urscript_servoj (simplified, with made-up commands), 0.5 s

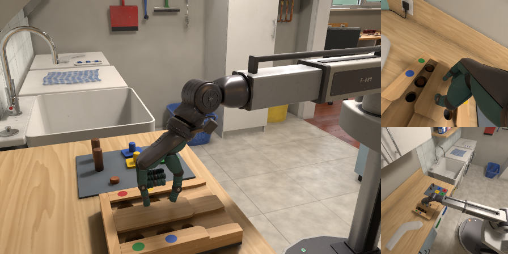R joints -14 91 189 6 -52 13, 804 238 950, -2 24 -97, 100 7 0, 21, tips 15 19 122, 16 74 123, 6 36 86, -9 31 78, -18 32 70. Torso joints 632. Base. Camera 874 807 1339, -21 -90 -38, -97 23 0
servoj([-0.2492, 1.5834, 0.189, 0.1131, -0.9065, 0.2199])
rq_move(198)
set_thumb([0.015, 0.019, 0.122])
set_index([0.016, 0.074, 0.123])
set_middle([0.006, 0.036, 0.086])
set_ring([-0.009, 0.031, 0.078])
set_little([-0.018, 0.032, 0.070])
set_torso([0.632])
set_base([0.000, 0.000, 0.0000])

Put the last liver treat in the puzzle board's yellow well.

servoj([-0.0855, 1.5824, 0.201, 0.1833, -0.9160, 0.1116])
rq_move(201)
set_thumb([0.015, 0.021, 0.122])
set_middle([0.006, 0.036, 0.087])
set_ring([-0.009, 0.031, 0.077])
set_little([-0.018, 0.032, 0.071])
set_base([0.000, 0.000, 0.0002])
